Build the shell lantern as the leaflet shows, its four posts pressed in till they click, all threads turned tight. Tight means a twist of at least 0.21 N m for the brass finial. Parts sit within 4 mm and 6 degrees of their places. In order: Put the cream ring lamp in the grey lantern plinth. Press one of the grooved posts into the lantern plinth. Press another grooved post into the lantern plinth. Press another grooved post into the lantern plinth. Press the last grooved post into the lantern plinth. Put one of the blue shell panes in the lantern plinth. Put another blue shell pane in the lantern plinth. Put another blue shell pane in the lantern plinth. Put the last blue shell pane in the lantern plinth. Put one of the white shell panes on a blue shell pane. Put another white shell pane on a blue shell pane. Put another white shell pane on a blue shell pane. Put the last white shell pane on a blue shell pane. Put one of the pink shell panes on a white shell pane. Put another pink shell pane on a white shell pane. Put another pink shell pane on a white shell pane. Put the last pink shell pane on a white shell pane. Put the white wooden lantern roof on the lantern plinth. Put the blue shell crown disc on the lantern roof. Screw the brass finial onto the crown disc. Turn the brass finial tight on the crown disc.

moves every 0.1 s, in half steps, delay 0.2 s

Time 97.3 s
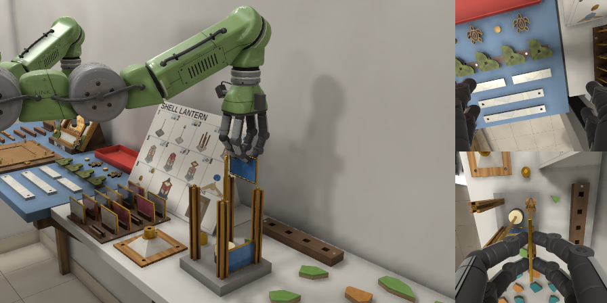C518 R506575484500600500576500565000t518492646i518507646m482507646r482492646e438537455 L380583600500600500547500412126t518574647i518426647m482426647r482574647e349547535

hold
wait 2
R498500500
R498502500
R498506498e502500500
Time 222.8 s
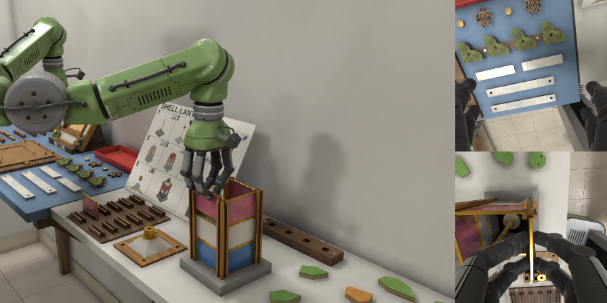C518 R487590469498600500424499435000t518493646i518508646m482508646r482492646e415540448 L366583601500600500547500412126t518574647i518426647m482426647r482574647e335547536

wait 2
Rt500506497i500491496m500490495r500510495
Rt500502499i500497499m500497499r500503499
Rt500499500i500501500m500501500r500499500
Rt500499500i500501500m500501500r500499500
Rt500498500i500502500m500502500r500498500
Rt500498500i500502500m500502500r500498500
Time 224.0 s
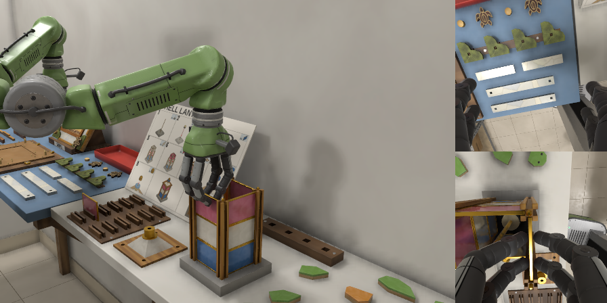C518 R487591469499600500424499435009t518488647i518512646m482512647r482488647e414541448 L366583601500600500547500412126t518574647i518426647m482426647r482574647e335547536

R500496498t500499500
R500486498
R498474498
R496472499
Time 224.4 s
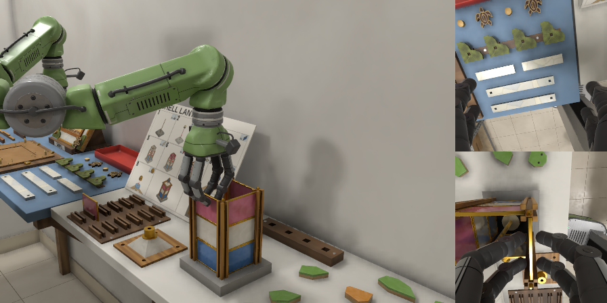C518 R487589469499600500424499435012t518486647i518514646m482514647r482486647e415540448 L366583601500600500547500412126t518574647i518426647m482426647r482574647e335547536

R493478495
R489480491
R482480488
R477482493
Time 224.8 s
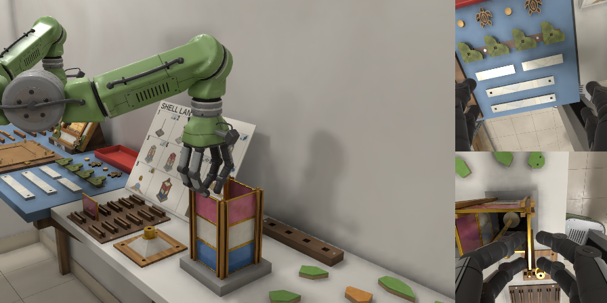C518 R486585468499600500424499435012t518486647i518514646m482514647r482486647e414538447 L366583601500600500547500412126t518574647i518426647m482426647r482574647e335547536

R470486504
R461490523
R449492541500498500500
R435494557e461516511
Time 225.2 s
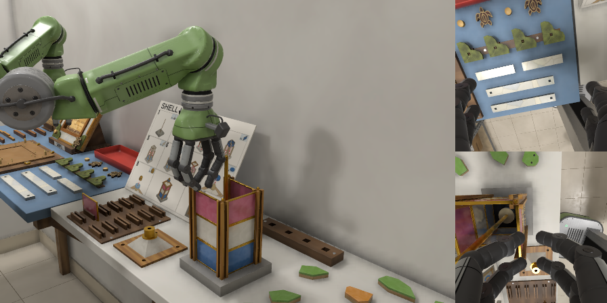C518 R479582471499600501424500435012t518486647i518514646m482514647r482486647e409538447 L366583601500600500547500412126t518574647i518426647m482426647r482574647e335547536

R424498567
R419508572
R419518572
R421530569
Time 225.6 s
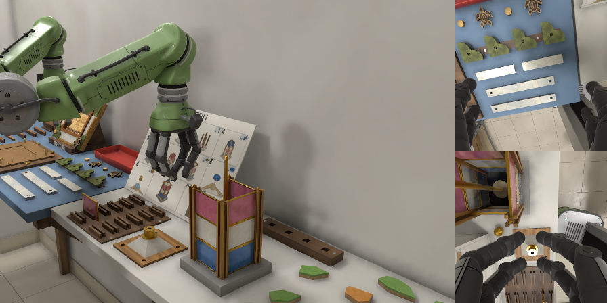C518 R465582483500600500424500435012t518486647i518514646m482514647r482486647e400541449 L366583601500600500547500412126t518574647i518426647m482426647r482574647e335548536

R424538567500498502500
R426544567
R426544567
R426542567502500500500
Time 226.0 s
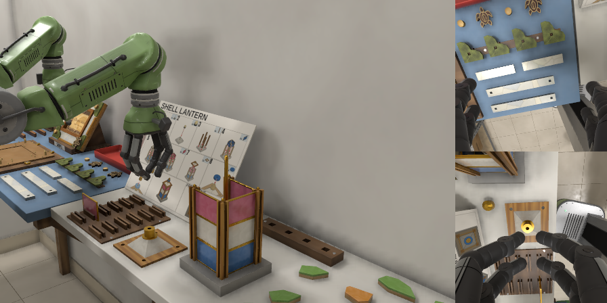C518 R447591500499600499425499434012t518486647i518514646m482514647r482486647e392547451 L366583601500600500547500412126t518574647i518426647m482426647r482574647e335548536

R426542567502498500500e479524509
R426542565
R426542565
R426542567
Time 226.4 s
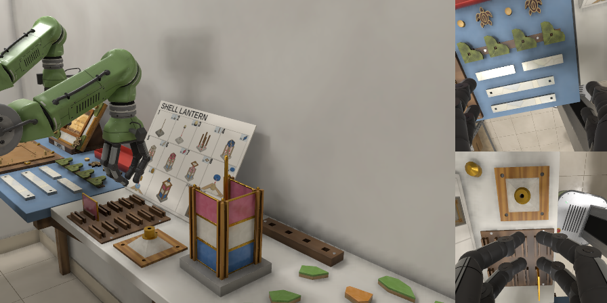C518 R434599512500600499426499433012t518486647i518514646m482514647r482486647e388553453 L366583601500600500547500412126t518574647i518426647m482426647r482574647e335548536

R426544567
R426544567
R428542564502498500500
R433538560
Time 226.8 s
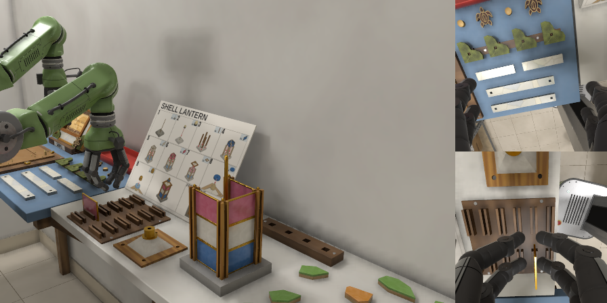C518 R418609527500600499426499433012t518486647i518514646m482514647r482486647e386558458 L366583601500600500547500412126t518574647i518426647m482426647r482574647e335548536

R443534552
R458532536
R476532519
R491534507
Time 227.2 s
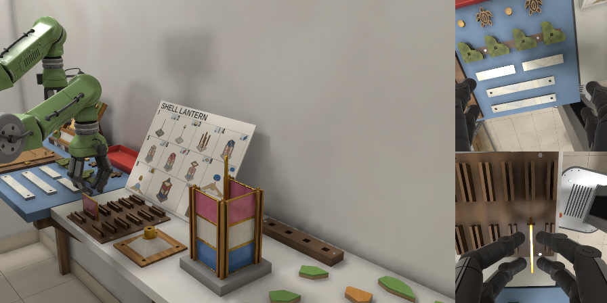C518 R406616538500600499426500433012t518486647i518514646m482514647r482486647e384560465 L366583602500600500547500412126t518574647i518426647m482426647r482574647e335548536

R498532500
R500520498
hold
hold
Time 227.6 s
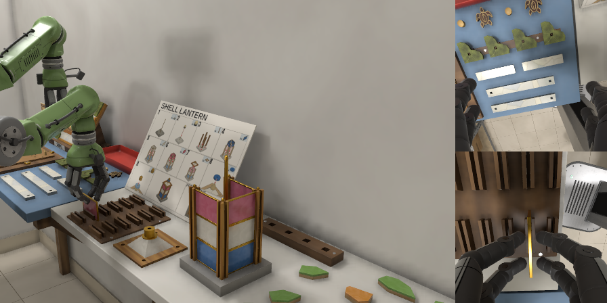C518 R405623539500600500426500433012t518486647i518514646m482514647r482486647e384562465 L366583601500600500547500412126t518574647i518426647m482426647r482574647e335548536

hold
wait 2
R501500496
hold
hold
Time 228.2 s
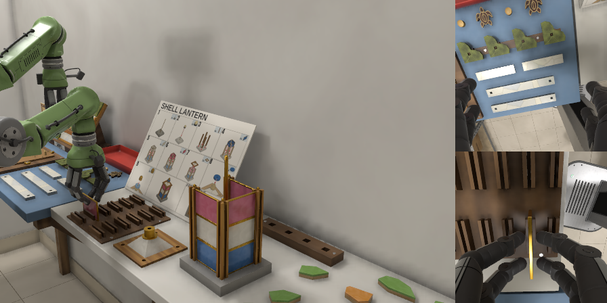C518 R405623539500600500426500433012t518486647i518514646m482514647r482486647e384562465 L366583602500600500547500412126t518574647i518426647m482426647r482574647e335548536

hold
Rt500505500i500496500m500495500r500506500
hold
Rt500505500i500496500m500495500r500506500
Rt500505500i500495500m500494500r500506500
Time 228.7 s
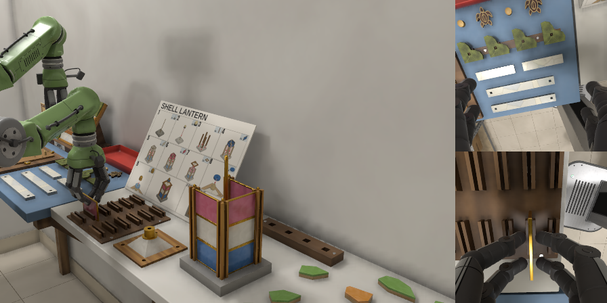C518 R405623539500600500426500433005t518490647i518511646m482510647r482491647e384562465 L366583602500600500547500412126t518574647i518426647m482426647r482574647e335548536

Rt500505500m500497500r500501500
Rt500502499i500498499m500497498r500504498
Rt500504497i500493496m500492495r500509495
Rt500508495i500488494m500487493r500514493
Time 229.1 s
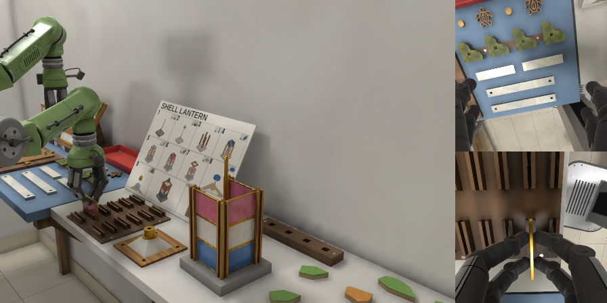C518 R405623539500600500426500433002t518492647i518510647m482509647r482492647e384562465 L366583601500600500547500412126t518574647i518426647m482426647r482574647e335548536

R500492498t500509496i500487494m500486494r500514494
R500478498
R501470496
R505468493500502500500m500486494
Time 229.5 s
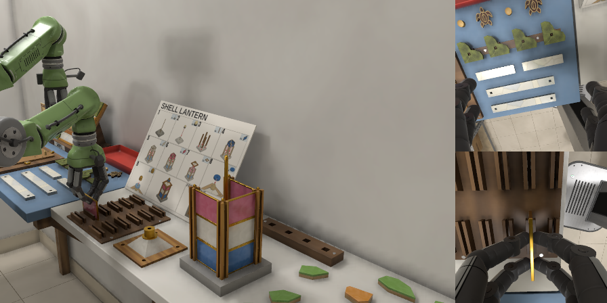C518 R405621539500600500426500433000t518493646i518509646m482509646r482493647e384562465 L366583602500600500547500412126t518574647i518426647m482426647r482574647e335548536

R514470486500508500500
R528470480500516500500
R543468472500524500500
R555464462500532500500
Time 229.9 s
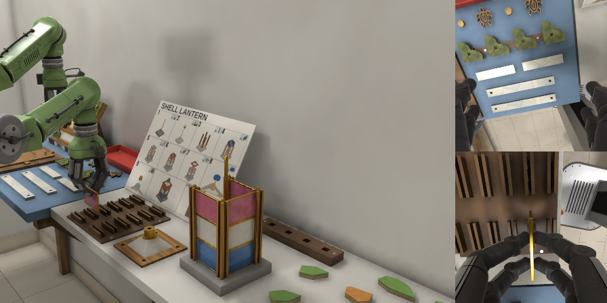C518 R409614537500600501421500439000t518493646i518509646m482509646r482493647e384560464 L366583601500600500547500412126t518574647i518426647m482426647r482574647e335548536

R563460457500536500500
R565458455498536500500
R565458455498536500500
R565458455498538500500
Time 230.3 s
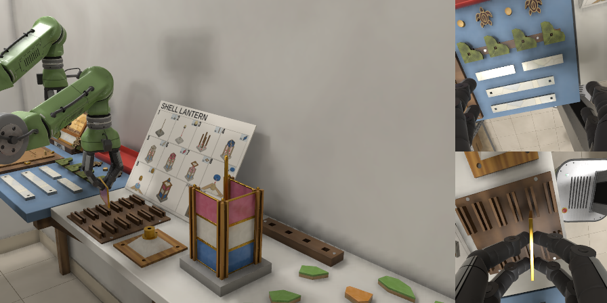C518 R421607529499600501409500458000t518493646i518509646m482509646r482493647e388558461 L366583601500600500547500412126t518574647i518426647m482426647r482574647e335548536

R565458455500538500500
R566458455500538498500
R566458455498536498500
R567456457498536500500
